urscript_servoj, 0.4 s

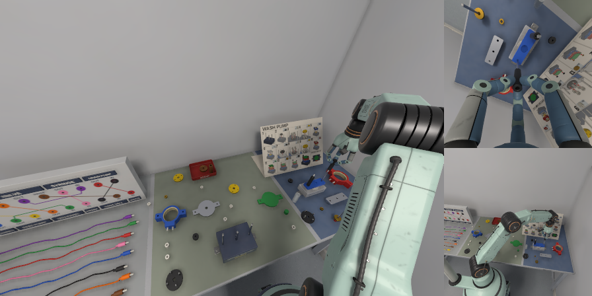R joints 54 35 71 6 69 -55, 352 -474 211, 0 0 -100, 100 -1 0, 10, tips 0 -14 146, 11 6 147, -12 7 147. Torso joints 289. Base. Camera 52 183 700, 73 -24 -64, -32 -95 0
servoj([0.9339, 0.6157, 1.2458, 0.1006, 1.2111, -0.9519])
rq_move(236)
set_thumb([0.000, -0.014, 0.146])
set_index([0.011, 0.006, 0.147])
set_middle([-0.012, 0.007, 0.147])
set_torso([0.289])
set_base([0.000, 0.000, 0.0000])

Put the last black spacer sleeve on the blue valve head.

servoj([0.9347, 0.6248, 1.2582, 0.1017, 1.1893, -0.9549])
rq_move(255)
set_thumb([0.000, -0.006, 0.142])
set_index([-0.002, 0.000, 0.140])
set_middle([0.000, 0.000, 0.141])
